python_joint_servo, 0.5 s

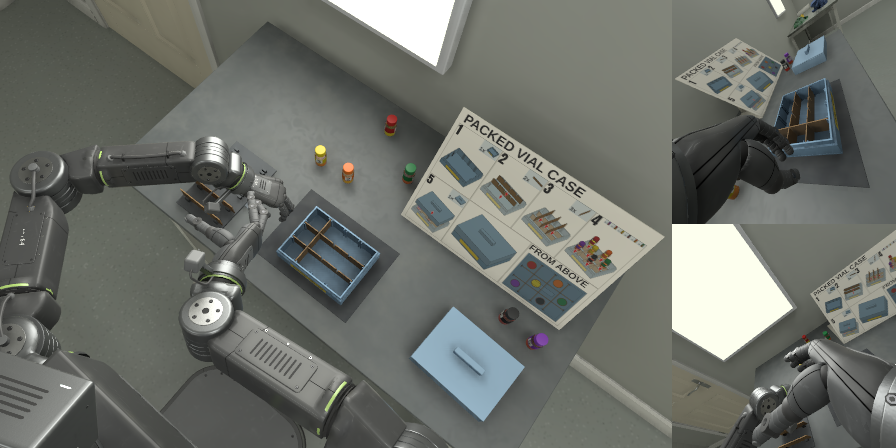R joints 129 27 -95 129 -124 61 3, 425 96 382, 28 92 -28, 89 -36 -27, 81, tips 13 -10 103, 18 89 104, 3 90 105, -11 90 102, -24 88 86. L joints 78 51 -83 98 97 -50 -15, 540 135 84, -5 -10 -99, -54 84 -6, 18, tips 13 -24 104, 20 -55 106, 6 -54 105, -8 -33 55, -18 -33 50. Torso joints 684. Base. Camera 294 -228 1093, 29 23 -93, 62 -78 0
right.servo_j([2.259, 0.469, -1.654, 2.251, -2.156, 1.069, 0.050])
right.gripper.move(0.081)
right.move_thumb(0.013, -0.010, 0.103)
right.move_index(0.018, 0.089, 0.104)
right.move_middle(0.003, 0.090, 0.105)
right.move_ring(-0.011, 0.090, 0.102)
right.move_little(-0.024, 0.088, 0.086)
left.servo_j([1.370, 0.890, -1.453, 1.705, 1.695, -0.879, -0.257])
left.gripper.move(0.018)
left.move_thumb(0.013, -0.024, 0.104)
left.move_index(0.020, -0.055, 0.106)
left.move_middle(0.006, -0.054, 0.105)
left.move_ring(-0.008, -0.033, 0.055)
left.move_little(-0.018, -0.033, 0.050)
torso.move(0.684)
base.move(0.000, 0.000, 0.000)

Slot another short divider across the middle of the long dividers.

right.servo_j([2.257, 0.469, -1.655, 2.252, -2.159, 1.070, 0.052])
left.servo_j([1.392, 1.114, -1.507, 1.916, 1.374, -0.824, 0.283])
left.move_ring(-0.008, -0.034, 0.055)
left.move_little(-0.018, -0.033, 0.049)
